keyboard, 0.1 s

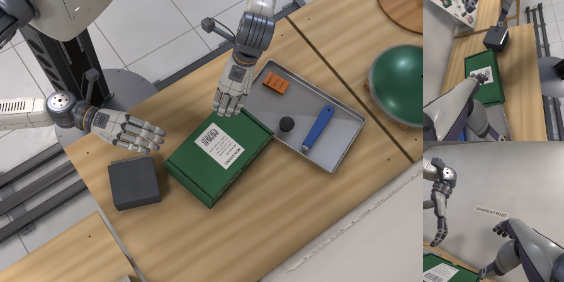R -88 1011 386, 87 45 -21, 36 -87 -34, 89, tips 15 -6 124, 21 99 125, 4 98 125, -12 99 122, -28 98 105. L 96 1047 556, 6 90 43, 34 -42 84, 96, tips 15 37 106, 21 -130 107, 4 -131 108, -13 -131 105, -31 -125 83. Base. Camera 1238, 5 94 35, 100 -5 0

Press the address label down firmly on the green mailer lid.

L> d8 r9 w9
